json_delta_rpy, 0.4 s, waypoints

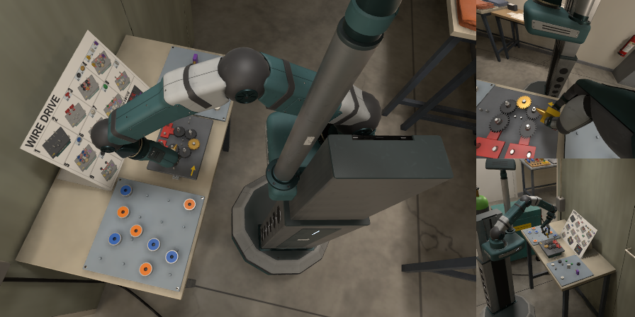R 46 487 995, 42 -2 -91, -47 -86 -20, 3, tips 16 34 124, 16 59 126, 6 44 68. Base. Camera -324 330 1827, 39 -5 -92, -2 -100 5

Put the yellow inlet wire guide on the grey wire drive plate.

{"arm": {"position": {"x": -10.4, "y": 0.6, "z": -27.3}, "rotation": {"roll": -6.5, "pitch": 8.5, "yaw": 12.1}, "grip": 0.00, "thumb": {"thumb_x": 0.4, "thumb_y": 4.7, "thumb_z": -1.6}, "index": {"index_x": 0.6, "index_y": -4.8, "index_z": -1.3}, "middle": {"middle_x": -0.1, "middle_y": -0.1, "middle_z": 0.5}}}
